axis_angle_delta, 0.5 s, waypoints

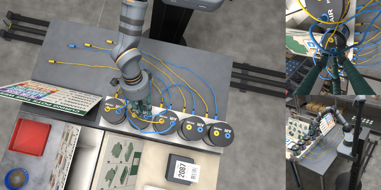R 666 -59 238, 41 29 -86, -73 -47 -50, 29. Base. Camera 769 -69 1058, -20 -1 -98, -19 98 3

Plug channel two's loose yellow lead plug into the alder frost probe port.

position: -4.3 -3.9 5.0; rotation: -0.74 0.48 0.47 5.4; gripper: 2.4
base: 0.0 0.0 0.0
